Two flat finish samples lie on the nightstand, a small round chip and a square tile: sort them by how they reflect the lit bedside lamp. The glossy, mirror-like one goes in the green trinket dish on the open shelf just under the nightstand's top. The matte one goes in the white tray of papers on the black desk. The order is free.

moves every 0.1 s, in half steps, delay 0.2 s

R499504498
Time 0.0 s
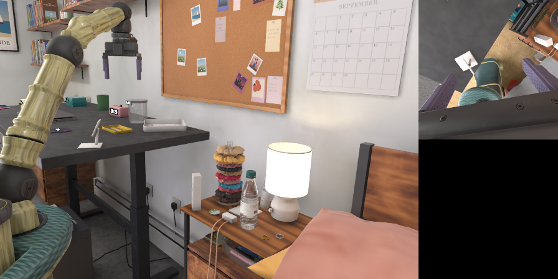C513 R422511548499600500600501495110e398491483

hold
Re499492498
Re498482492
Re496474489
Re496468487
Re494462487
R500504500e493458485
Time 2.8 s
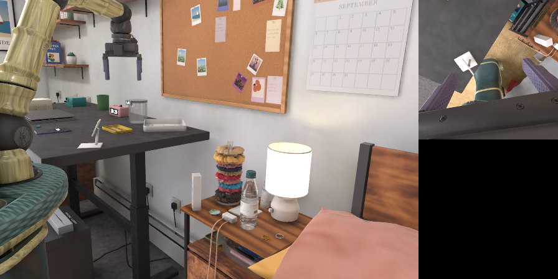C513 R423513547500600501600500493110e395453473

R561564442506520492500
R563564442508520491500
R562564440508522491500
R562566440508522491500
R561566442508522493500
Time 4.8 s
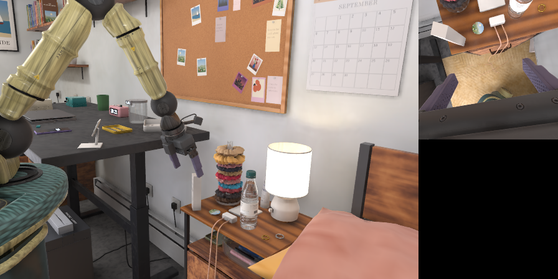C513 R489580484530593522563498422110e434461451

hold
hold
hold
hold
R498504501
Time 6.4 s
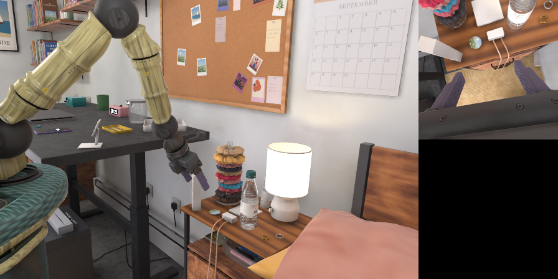C513 R496592488542585532562500421084e449471440

R527558550524496471488
R529560550524496471500
R526558548523498474491
R522554543521498474500
R520546536518498477496
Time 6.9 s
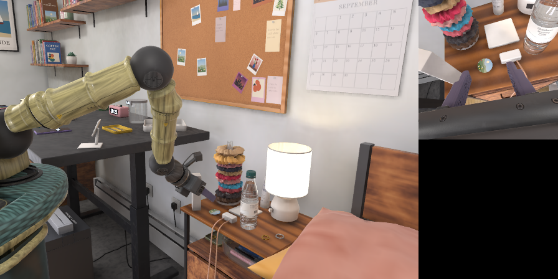C513 R504608500560563549563500423052e470500432

R515536527513498483500
R510524518509498489500
R505514509504498494500
R501506502
hold
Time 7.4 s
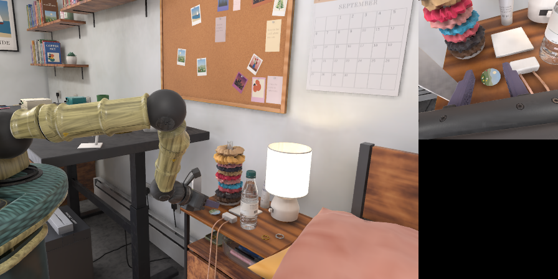C513 R508617508568546557565499424048e477524433

hold
R505510503
R509520510
R513532515
R518536515e504532505
R514530512e503526503
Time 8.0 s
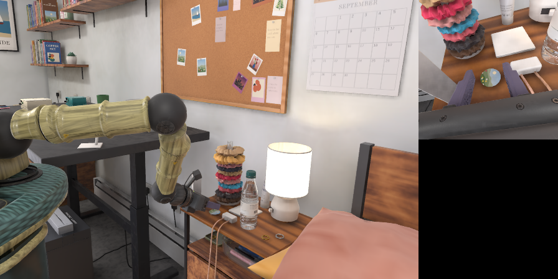C513 R509619509568546557565499424048e477527434

R509522508
R504516505
hold
hold
R500502500500500500486
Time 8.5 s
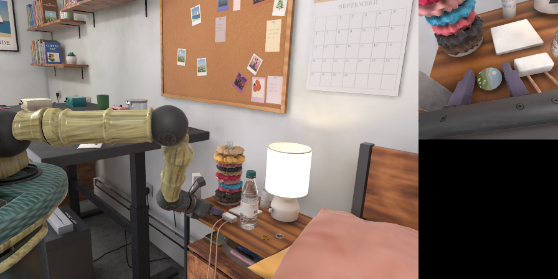C513 R512626512568546557565499424048e478534436

hold
hold
hold
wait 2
R491490492500500500495
R480478483
